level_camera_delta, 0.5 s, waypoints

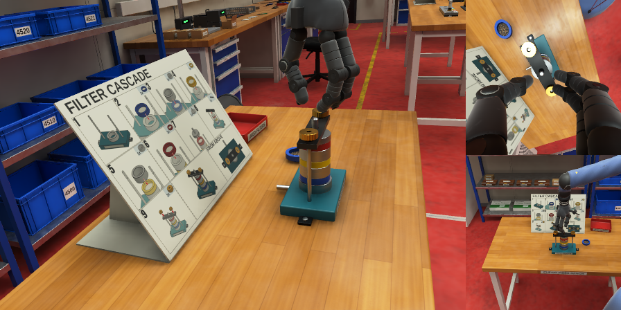R 128 207 683, 0 100 0, 62 0 -78, 38, tips 0 -31 177, 15 29 178, -15 29 178. Base. Camera 1254, -4 41 91, 100 9 0

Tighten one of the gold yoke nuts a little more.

R514499533500392500499t500500500i500500500m500500500 B500500500
